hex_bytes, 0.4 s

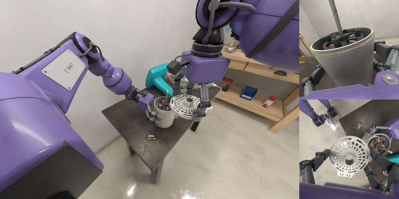R 132 230 255, 0 100 0, -10 0 100, 115. L 91 417 395, 84 20 -50, -51 1 -86, 120. Camera 501, 0 63 78, 100 0 0

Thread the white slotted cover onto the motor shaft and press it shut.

7FF7FF800800800800218800800802800800800000
